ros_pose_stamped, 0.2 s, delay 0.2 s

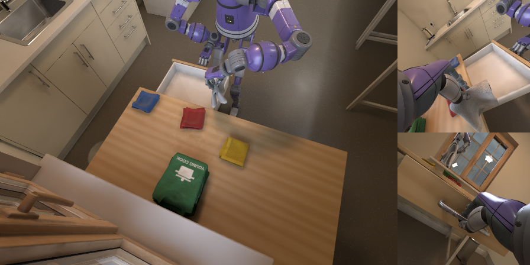R 186 -117 727, 62 0 -79, 79 -1 62, 0, tips 15 43 123, 22 55 126, 4 50 125, -13 57 120. L 494 83 1004, 0 0 -100, -7 100 0, 3, tips 15 -32 125, 22 -51 126, 3 -49 126, -12 -47 121. Base. Camera 1107 332 1816, -37 -24 -90, -39 92 -8
right_pose: {position: {x: 0.1858, y: -0.1169, z: 0.7268}, orientation: {x: 0.671, y: 0.666, z: 0.231, w: 0.231}}
right_gripper: {position: 0.0000}
right_thumb: {thumb_x: 0.0155, thumb_y: 0.0430, thumb_z: 0.1231}
right_index: {index_x: 0.0215, index_y: 0.0545, index_z: 0.1256}
right_middle: {middle_x: 0.0041, middle_y: 0.0503, middle_z: 0.1249}
right_ring: {ring_x: -0.0127, ring_y: 0.0573, ring_z: 0.1202}
left_pose: {position: {x: 0.4942, y: 0.0826, z: 1.0038}, orientation: {x: -0.033, y: 0.999, z: 0.000, w: 0.001}}
left_gripper: {position: 0.0031}
left_thumb: {thumb_x: 0.0150, thumb_y: -0.0323, thumb_z: 0.1246}
left_index: {index_x: 0.0217, index_y: -0.0514, index_z: 0.1260}
left_middle: {middle_x: 0.0028, middle_y: -0.0493, middle_z: 0.1264}
left_ring: {ring_x: -0.0125, ring_y: -0.0470, ring_z: 0.1213}
base: {forward: 0.0000, left: 0.0000, turn_left: 0.000}

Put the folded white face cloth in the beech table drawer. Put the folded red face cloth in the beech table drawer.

right_pose: {position: {x: 0.1840, y: -0.1221, z: 0.7272}, orientation: {x: 0.666, y: 0.670, z: 0.247, w: 0.216}}
right_gripper: {position: 0.0065}
right_thumb: {thumb_x: 0.0154, thumb_y: 0.0347, thumb_z: 0.1237}
right_index: {index_x: 0.0211, index_y: 0.0614, index_z: 0.1247}
right_middle: {middle_x: 0.0041, middle_y: 0.0597, middle_z: 0.1250}
right_ring: {ring_x: -0.0127, ring_y: 0.0647, ring_z: 0.1204}
left_pose: {position: {x: 0.4939, y: 0.0827, z: 1.0041}, orientation: {x: -0.033, y: 0.999, z: -0.001, w: 0.001}}
left_gripper: {position: 0.0000}
left_thumb: {thumb_x: 0.0221, thumb_y: -0.0788, thumb_z: 0.0986}
left_index: {index_x: 0.0174, index_y: -0.0214, index_z: 0.1094}
left_middle: {middle_x: 0.0060, middle_y: -0.0332, middle_z: 0.1167}
left_ring: {ring_x: -0.0124, ring_y: -0.0468, ring_z: 0.1213}
